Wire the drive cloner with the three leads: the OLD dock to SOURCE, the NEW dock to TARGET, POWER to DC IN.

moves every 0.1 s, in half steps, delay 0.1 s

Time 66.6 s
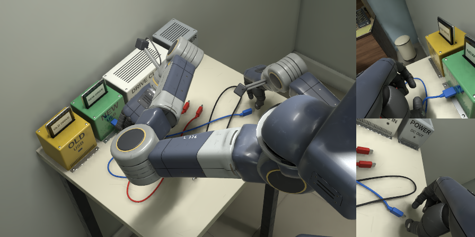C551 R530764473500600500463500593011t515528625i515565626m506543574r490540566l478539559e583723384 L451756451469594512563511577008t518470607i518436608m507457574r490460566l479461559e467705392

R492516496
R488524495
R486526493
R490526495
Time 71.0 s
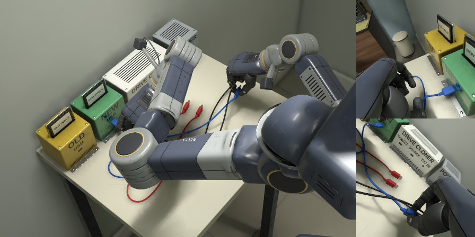C551 R518758479484599505410483540000t515536624i516554626m507545563r490543556l478542550e580735401 L453755452476595521564500577009t518470607i518436608m507456574r490460566l479461559e467706388

R470486530506460529500 L543486529531514469500
R470488530506466535500 L556484539531520469500e501514476
R469488531502470540500 L575480552528528471500e504512492
R472490532502472543500 L587478563524536472500e506510508
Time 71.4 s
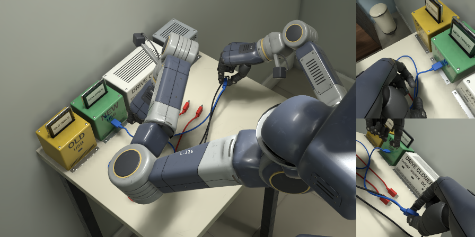C551 R510755485460592501409460514000t515536624i516554626m507545563r490543556l478542550e577739414 L466752461502590543571468563009t518470607i518436608m507456574r490460566l479461559e467709383

R475492529502476546500 L591480567518544475500e508506522
R478494524499482545500 L587482566513548478500e507502530
R481494521496486548500 L576488556509548482500e507500530
R484496519494490549500 L566492547505548488500e506498529
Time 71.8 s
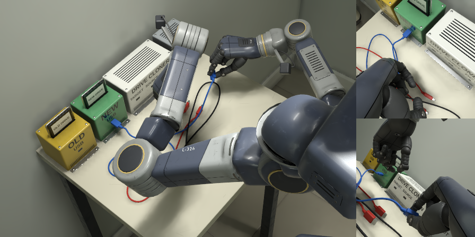C551 R503754491432573493427432501000t515536624i516554626m507545563r490543556l478542550e574740424 L485748476533583546580450532009t518470607i518436608m507456574r490460566l479461559e468710389

R490498516496494545500 L555498537503544495500e506496526
R493500511497496539500 L544504528502536496500e507498523
R497498505498498528500 L531506518500522497500
R497498503497498518500 L519504510500512500500
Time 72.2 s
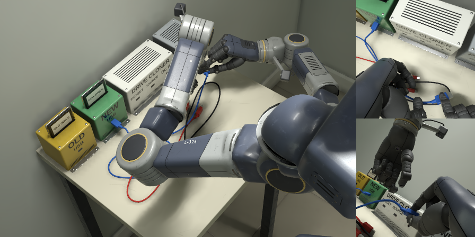C551 R500753493415551488449414501000t515536624i516554626m507545563r490543556l478542550e572739429 L495749482547581536584447510009t518470607i518436608m507456574r490460566l479461559e470710394

hold
R502498499500500503500 L504500499
hold
hold
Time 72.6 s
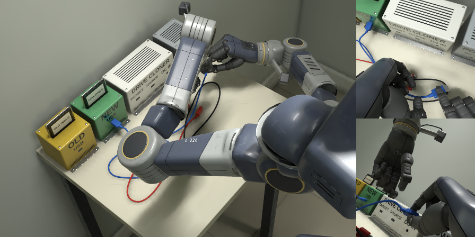C551 R500752494413547487453412502000t515536624i516554626m507545563r490543556l478542550e572739430 L496749483547581535584447508009t518470607i518436608m507456574r490460566l479461559e470710395

L505504506
L509508511502500499500
L514514517
L517520520
